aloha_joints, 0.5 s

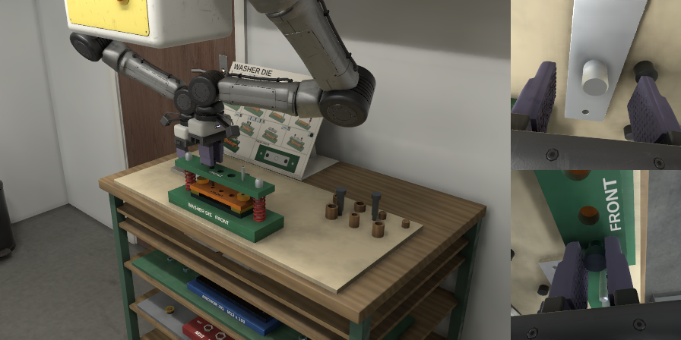R joints 41 11 -107 116 36 -92 22, 175 31 154, 0 0 -100, -100 1 0, 19. L joints 28 49 -85 110 35 -67 -21, 284 228 70, 0 0 -100, 100 -2 0, 66. Torso joints 591. Base. Camera -620 -875 635, 66 64 -39, 69 -73 -1
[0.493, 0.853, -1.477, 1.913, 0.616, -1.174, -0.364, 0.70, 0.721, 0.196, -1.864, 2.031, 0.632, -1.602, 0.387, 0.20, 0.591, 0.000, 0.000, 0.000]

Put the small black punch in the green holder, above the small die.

[0.493, 0.852, -1.477, 1.913, 0.615, -1.174, -0.364, 0.70, 0.709, 0.202, -1.875, 2.002, 0.615, -1.573, 0.375, 0.36, 0.591, 0.000, 0.000, 0.000]
